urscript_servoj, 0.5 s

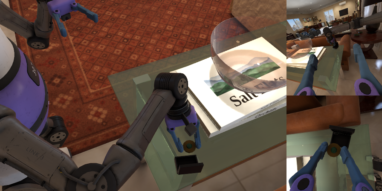R joints 69 54 -70 93 -130 103 144, 545 -441 78, 13 -48 -87, -91 29 -29, 37. L joints 25 11 -24 140 -121 69 -6, 359 -17 278, 29 -95 -12, -96 -29 2, 100. Torso joints 246. Camera 281 -696 769, 24 55 -80, 92 -40 0
servoj([1.2126, 0.9402, -1.2301, 1.6169, -2.2697, 1.8011, 2.5090]) # right
rq_move(161) # right
servoj([0.4393, 0.1959, -0.4258, 2.4409, -2.1094, 1.2076, -0.0980]) # left
rq_move(0) # left
set_torso([0.246])

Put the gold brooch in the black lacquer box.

servoj([1.1482, 1.0067, -1.2384, 1.6131, -2.2898, 1.6999, 2.4808]) # right
rq_move(176) # right
